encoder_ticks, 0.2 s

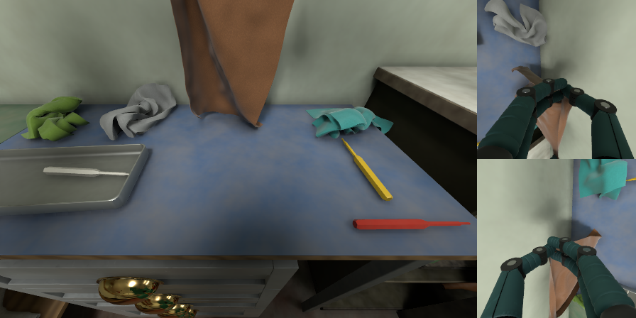R joints 95 54 -63 110 64 -89 -105, 539 -105 1118, 63 0 -78, -78 -1 -63, 0, tips 0 -10 143, 12 -5 144, -12 -4 144. L joints 134 59 -114 114 79 -55 -93, 534 127 1121, 64 0 -77, 77 0 64, 0, tips 0 16 143, 12 8 142, -12 5 144. Torso joints 486. Base. Head 0 43. Camera 191 0 1049, 73 0 -68, 0 -100 0
3128,2658,1333,3305,2777,1034,859,0,0,-10,143,12,-5,144,-12,-4,144,3569,2717,749,3341,2944,1419,985,0,0,16,143,12,8,142,-12,5,144,486,0,0,2048,2050,2537

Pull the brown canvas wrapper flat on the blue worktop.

3141,2653,1333,3270,2750,1049,837,0,0,2,136,12,-16,138,-12,-13,138,3569,2712,755,3304,2928,1423,969,0,0,1,136,12,13,139,-12,16,138,486,0,0,2048,2050,2536
